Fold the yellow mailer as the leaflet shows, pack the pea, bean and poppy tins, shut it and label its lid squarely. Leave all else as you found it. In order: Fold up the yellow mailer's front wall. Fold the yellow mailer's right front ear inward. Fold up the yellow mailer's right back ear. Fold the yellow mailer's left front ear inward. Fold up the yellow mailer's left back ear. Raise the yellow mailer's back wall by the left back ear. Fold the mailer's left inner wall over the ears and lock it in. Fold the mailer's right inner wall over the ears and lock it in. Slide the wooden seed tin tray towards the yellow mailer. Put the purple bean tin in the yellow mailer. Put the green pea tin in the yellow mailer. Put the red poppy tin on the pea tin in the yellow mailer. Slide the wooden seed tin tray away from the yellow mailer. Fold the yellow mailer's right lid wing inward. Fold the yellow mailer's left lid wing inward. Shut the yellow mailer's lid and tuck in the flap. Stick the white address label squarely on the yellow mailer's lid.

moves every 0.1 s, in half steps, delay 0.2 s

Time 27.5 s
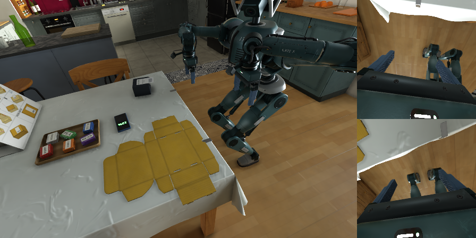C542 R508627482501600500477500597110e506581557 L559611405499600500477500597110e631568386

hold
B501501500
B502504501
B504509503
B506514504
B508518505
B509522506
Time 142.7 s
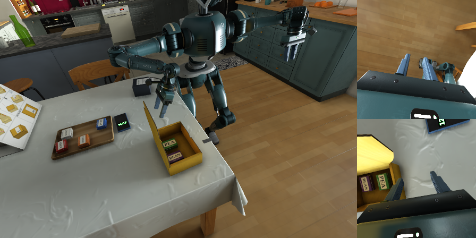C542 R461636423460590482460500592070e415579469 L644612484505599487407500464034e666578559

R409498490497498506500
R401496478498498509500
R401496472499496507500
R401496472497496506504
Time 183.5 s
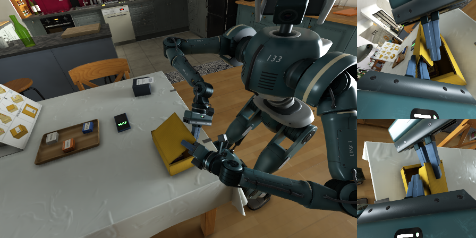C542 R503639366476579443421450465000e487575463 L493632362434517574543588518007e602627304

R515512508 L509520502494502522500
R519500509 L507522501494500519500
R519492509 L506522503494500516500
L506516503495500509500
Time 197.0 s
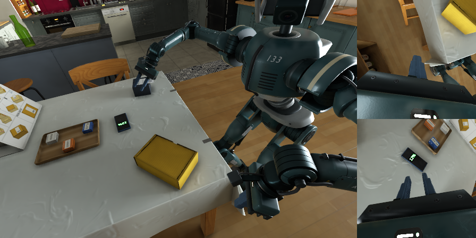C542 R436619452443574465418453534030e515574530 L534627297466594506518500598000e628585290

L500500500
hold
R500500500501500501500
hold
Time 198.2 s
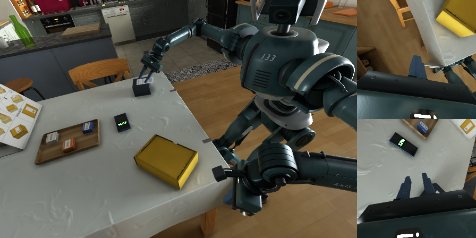C542 R442619481438574476425452546030e536574547 L517627308468594511532499595000e604584290

B499492443
B499494453
B499496468
B500498485
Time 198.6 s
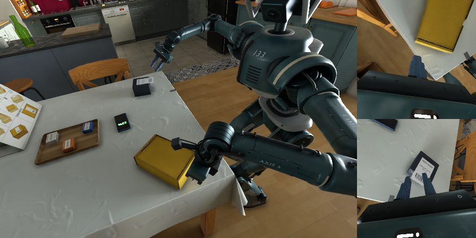C542 R455619513434574488435453559030e558574559 L496627329471594517549500587000e580584294

hold
hold
hold
hold
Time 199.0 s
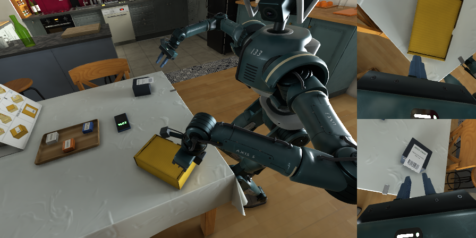C542 R459619519434574490438453562030e561574561 L492627334471594518552500585000e576584295

hold
R497512500509496511500
R493524499517490523500
R493530499521488527500
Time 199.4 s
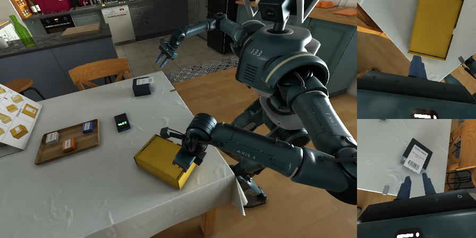C542 R458619519433574491438451561030e562574561 L492627334471594518552500585000e576584295

R493526499521488527500
R494526497521488527500
R494526497521486527500
R494526497521486527500
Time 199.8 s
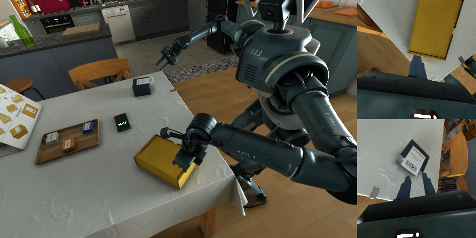C542 R457625519420560494445431547030e564578562 L492627334471594518552500585000e576584295

R494526497521488527500
R493524496521488527500
R493524496521488527500
R494524497521488527500
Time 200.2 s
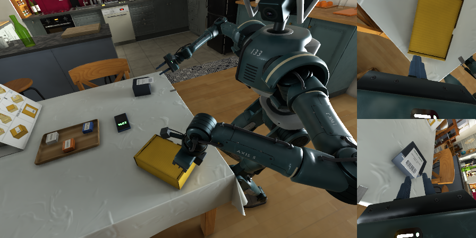C542 R456631518410543494457415530030e563582562 L492627334471594518552500585000e576584295

R496524496521488527500
R496524496521486527500
R495524493521486527497
R490518493518490525500
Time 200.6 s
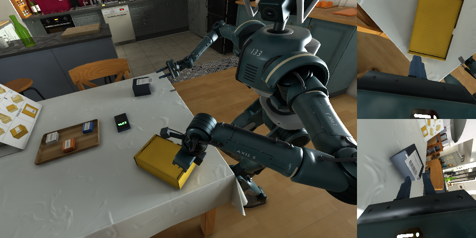C542 R455637517404525490474404512030e561587561 L492627334471594518552500585000e576584295

R483514492514492518492
R473508494508494510500
R463502493503498503493
R459500492e465502485
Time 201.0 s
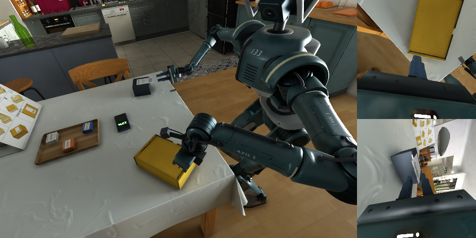C542 R452641516402511485489401499021e556591558 L492627334471594518552500585000e576584295

R462498495e470502486
R477500498e481500491
R493500499
hold
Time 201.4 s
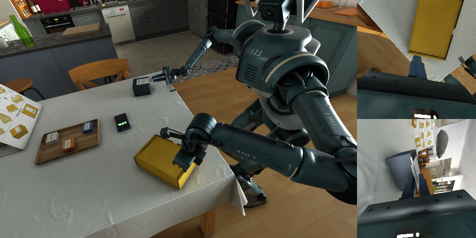C542 R443641514402510485490401498014e550592555 L492627334471594518552500585000e576584295

R500500500500500500486
R500500500
hold
hold
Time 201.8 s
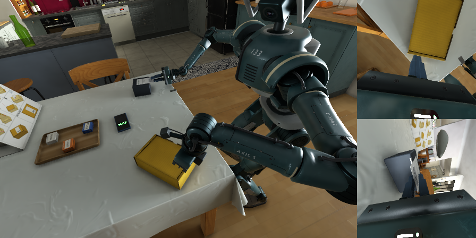C542 R443641514402510485490401498003e549591555 L492627334471594518552500585000e576584295

hold
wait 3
R501500499
hold
hold
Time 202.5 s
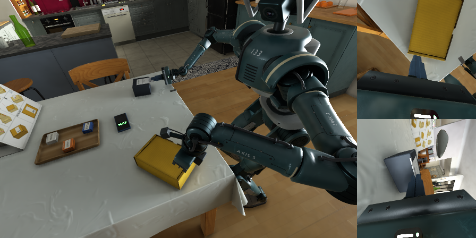C542 R443641514402510485490401498000e549592555 L492627334471594518552500585000e576584295

R516486501
R531468501499500501500
R535452494498498511500
R533448476498494520500
R527466444498488514500
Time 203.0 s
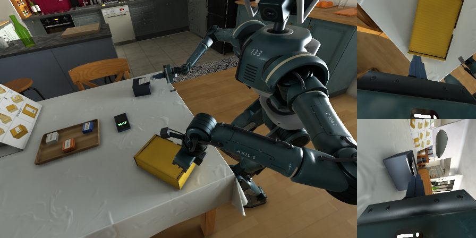C542 R448635514402507484493400499000e555590558 L492627334471594518552500585000e576584295

R520484413499482507500
R517494396500478503500e471506487
R516498390500478500500e462506482
R515500392500478500500e459508479
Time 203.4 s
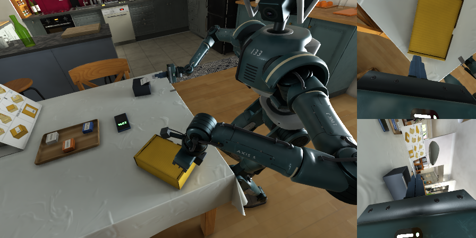C542 R453630497404500472500400500000e552591557 L492627334471594518552500585000e576584295

R518502392500476500500e458512475
R518500392500476500500e458512472
R518500392500478500500e455510469
R518500389500478500500e450512463
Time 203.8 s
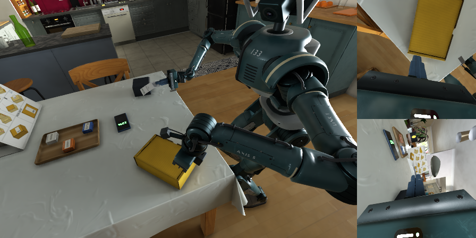C542 R457630473410500456500400500000e543593552 L492627334471594518552500585000e576584295

R516500393500478500500e451514458
R518500392500478500500e451512455
R519500393500478500500e451512450
R518500394500478500500
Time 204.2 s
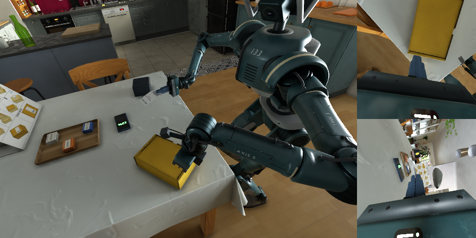C542 R461630448419500441500400500000e532596542 L492627334471594518552500585000e576584295

R519500393500478500500
R519502393501478499500e458510442
R519500396501478499500e458504437
R519500396500478500500e462506432
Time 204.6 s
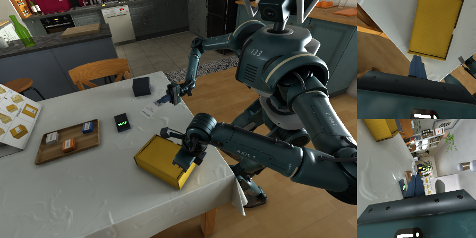C542 R466630424430500429500400500000e522599530 L492627334471594518552500585000e576584295

R521500394500478500500e467510432
R521502394500480500500e470512426
R519504396500482500500e474514422
R519506399e478512417
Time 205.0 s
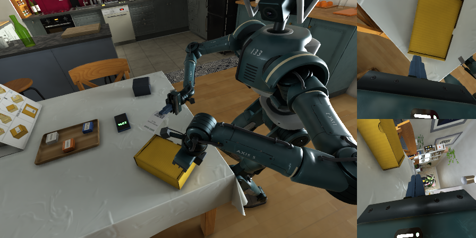C542 R470630400443500418500400500000e514601514 L492627334471594518552500585000e576584295

R521510400501496499500e482512410
R521514400e489512408
R520512407e497518411
R513508444e500510443
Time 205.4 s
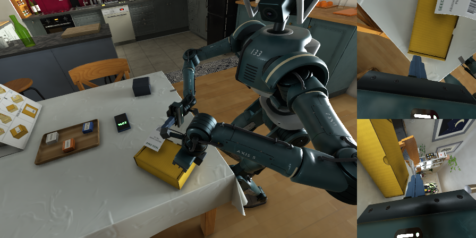C542 R475632377447500415500400500000e511604494 L492627334471594518552500585000e576584295

hold
R501500501
hold
R499502501 L496502502
